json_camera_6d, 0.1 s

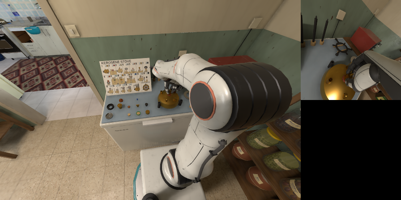R 157 -70 798, -1 64 77, 83 -43 36, 12, tips 21 49 177, 34 84 178, 8 81 177, -15 60 80, -31 60 72. Base. Head -8 50. Camera 708, 0 -64 -77
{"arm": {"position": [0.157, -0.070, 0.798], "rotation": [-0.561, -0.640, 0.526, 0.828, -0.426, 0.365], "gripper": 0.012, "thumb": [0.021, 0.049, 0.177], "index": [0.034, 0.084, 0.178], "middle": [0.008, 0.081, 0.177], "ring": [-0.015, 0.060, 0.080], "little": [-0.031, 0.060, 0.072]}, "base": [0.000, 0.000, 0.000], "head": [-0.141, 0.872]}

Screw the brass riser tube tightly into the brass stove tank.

{"arm": {"position": [0.156, -0.073, 0.799], "rotation": [-0.218, -0.745, 0.630, 0.976, -0.167, 0.141], "gripper": 0.000, "thumb": [0.023, 0.065, 0.172], "index": [0.032, 0.078, 0.176], "middle": [0.008, 0.074, 0.174], "ring": [-0.015, 0.060, 0.079], "little": [-0.031, 0.060, 0.072]}, "base": [0.000, 0.000, 0.000], "head": [-0.141, 0.872]}
